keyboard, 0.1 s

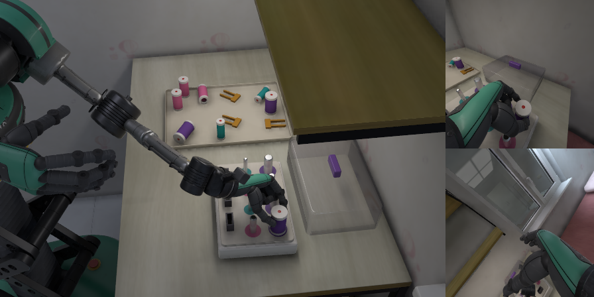R -207 440 465, 72 16 67, 67 10 -74, 96, tips 15 -12 123, 21 106 124, 4 106 125, -13 107 122, -28 104 102. L 100 840 618, 52 77 -37, -58 0 -81, 21, tips 16 -21 124, 16 -69 126, 6 -45 63, -10 -43 56, -22 -41 51. Base. Camera 946, -2 71 70, 100 3 0

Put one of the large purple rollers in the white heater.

L> r2 z2 index 0 -1 0
